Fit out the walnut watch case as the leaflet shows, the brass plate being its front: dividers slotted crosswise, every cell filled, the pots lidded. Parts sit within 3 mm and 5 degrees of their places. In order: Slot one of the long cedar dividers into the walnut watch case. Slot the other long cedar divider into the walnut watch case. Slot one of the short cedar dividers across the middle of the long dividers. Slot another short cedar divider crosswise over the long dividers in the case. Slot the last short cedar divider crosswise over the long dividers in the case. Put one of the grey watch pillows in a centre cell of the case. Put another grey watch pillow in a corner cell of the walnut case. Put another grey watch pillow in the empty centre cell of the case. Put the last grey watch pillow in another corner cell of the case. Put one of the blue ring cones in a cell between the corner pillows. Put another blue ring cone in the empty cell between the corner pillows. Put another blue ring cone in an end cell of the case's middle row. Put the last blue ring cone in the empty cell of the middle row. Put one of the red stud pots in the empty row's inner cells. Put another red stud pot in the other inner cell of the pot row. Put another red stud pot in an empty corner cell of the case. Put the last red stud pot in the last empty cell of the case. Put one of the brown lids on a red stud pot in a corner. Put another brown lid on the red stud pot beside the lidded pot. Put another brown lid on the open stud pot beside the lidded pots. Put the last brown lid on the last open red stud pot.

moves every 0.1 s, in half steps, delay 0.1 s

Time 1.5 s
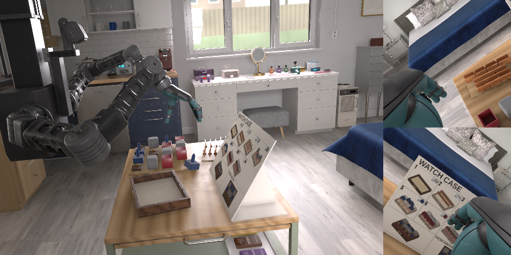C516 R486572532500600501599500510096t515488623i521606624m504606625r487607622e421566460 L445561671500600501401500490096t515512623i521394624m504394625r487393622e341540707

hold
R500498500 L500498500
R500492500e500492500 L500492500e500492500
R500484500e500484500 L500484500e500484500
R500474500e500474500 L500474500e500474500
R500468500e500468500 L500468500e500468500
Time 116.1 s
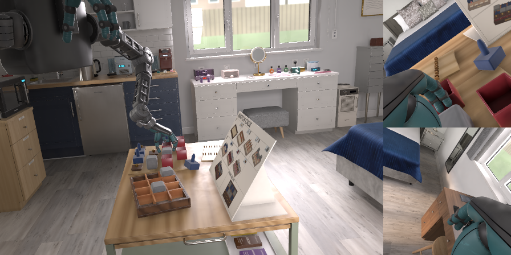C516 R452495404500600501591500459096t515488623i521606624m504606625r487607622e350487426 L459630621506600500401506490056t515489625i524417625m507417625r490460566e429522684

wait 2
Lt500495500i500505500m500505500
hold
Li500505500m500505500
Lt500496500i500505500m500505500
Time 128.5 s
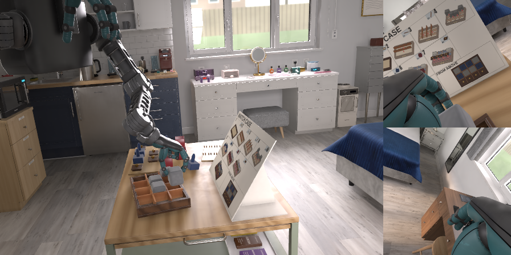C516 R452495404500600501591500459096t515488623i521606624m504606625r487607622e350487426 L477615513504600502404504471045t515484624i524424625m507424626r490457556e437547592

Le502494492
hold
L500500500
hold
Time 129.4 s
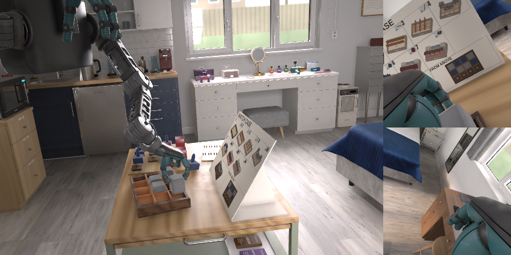C516 R452495404500600501591500459096t515488623i521606624m504606625r487607622e350487426 L477621511504600501405504469045t516484624i524423625m506423626r490457556e437545588

L503538501e502488478
L501544502t500488499i500506500e496490472
L500538500e494492476
L502526499500500500500e494494481
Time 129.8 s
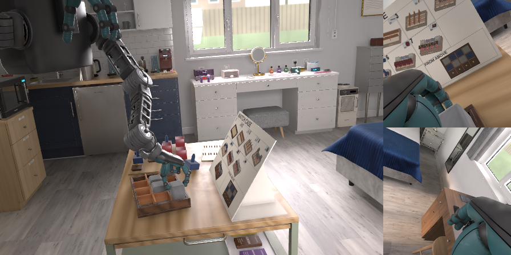C516 R452495404500600501591500459096t515488623i521606624m504606625r487607622e349487426 L477628511504600501405504469045t516484624i524423625m506423626r490457556e437542584

L502512499
L500504500
hold
hold
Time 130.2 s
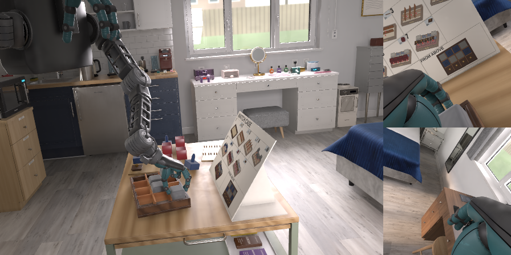C516 R452495404500600501591500459096t515488623i521606624m504606625r487607622e350487426 L477631511504600501405504469045t515484625i524423626m506423626r490457556e437541581

hold
L500502500t501491499i500504500m499504499
Lt500497500i500501500m500502500
Lt500501500i500499500m500499500
Lt500503500i500497500m500497500
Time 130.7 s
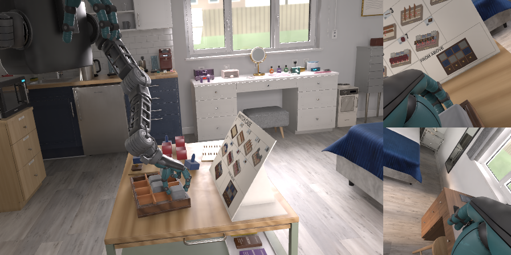C516 R452495404500600501591500459096t515488623i521606624m504606625r487607622e350487426 L477631511504600501405504469047t515485625i524422626m506422626r490457556e437541581

Lt500505500i500495500m500495500
Lt500506500i500494500m500494500r500502504
Lt500503500i500497500m500497500r500501505
Lr500500507
Lr500501506
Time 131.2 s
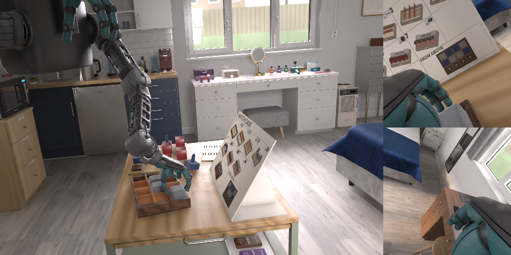C516 R452495404500600501591500459096t515488623i521606624m504606625r487607622e350487426 L477631511504600501405504469058t515490625i524417626m506417626r490459559e436541581

Lt500499500r500501505
hold
L500498500
L500494500
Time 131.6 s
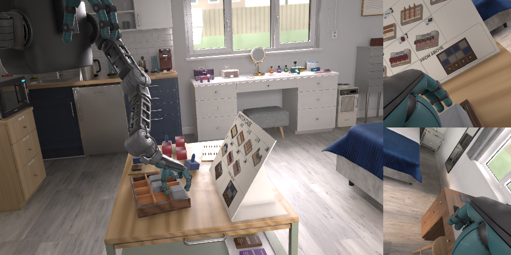C516 R452495404500600501591500459096t515488623i521606624m504606625r487607622e350487426 L477631511504600501405504469057t515489625i524417626m506417626r490460565e436541581

L500482500
L500468500
L501464502
L501466502
